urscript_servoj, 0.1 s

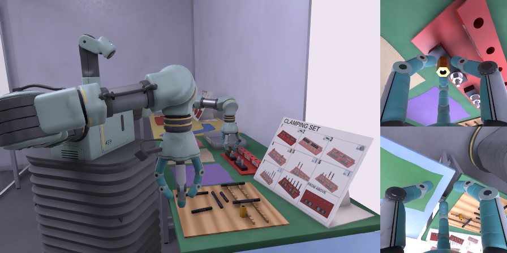R joints 110 52 -97 101 -117 119 73, 481 -300 210, 0 0 -100, -43 90 0, 40, tips 0 -29 147, 24 14 147, -24 14 147. L joints 78 83 -82 83 -123 103 -9, 396 605 54, 0 -1 -100, 92 40 0, 29, tips 0 23 146, 20 -11 146, -19 -11 146. Torso joints 302. Base. Camera 707 -834 486, -34 92 -20, 94 34 -3
servoj([1.9212, 0.9156, -1.6866, 1.7579, -2.0394, 2.0823, 1.2674]) # right
rq_move(183) # right
set_thumb([0.000, -0.029, 0.147]) # right
set_index([0.024, 0.014, 0.147]) # right
set_middle([-0.024, 0.014, 0.147]) # right
servoj([1.3611, 1.4434, -1.4385, 1.4407, -2.1412, 1.7976, -0.1506]) # left
rq_move(202) # left
set_thumb([0.000, 0.023, 0.146]) # left
set_index([0.020, -0.011, 0.146]) # left
set_middle([-0.019, -0.011, 0.146]) # left
set_torso([0.302])
set_base([0.000, 0.000, 0.0000])

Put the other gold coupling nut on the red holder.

rq_move(194) # left
set_thumb([0.000, 0.025, 0.147]) # left
set_index([0.021, -0.012, 0.146]) # left
set_middle([-0.022, -0.013, 0.147]) # left
set_base([0.000, 0.000, -0.0001])
